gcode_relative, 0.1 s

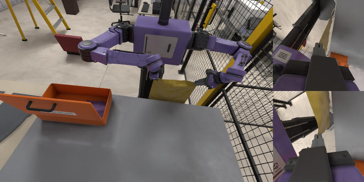R 264 5 1075, -40 18 -90, 91 0 -40, 2. L 263 275 1075, -36 -50 -79, 93 -28 -25, 2. Base. Camera 858 -63 1657, -62 -5 -78, -14 99 4

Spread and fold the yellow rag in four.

T1 G91 G1 X12.9 Y0.2 Z-2.5 A0.0 B-0.4 C0.0 S0.3
T2 G91 G1 X13.3 Y-0.1 Z-2.4 A-0.2 B-0.4 C0.2 S0.0
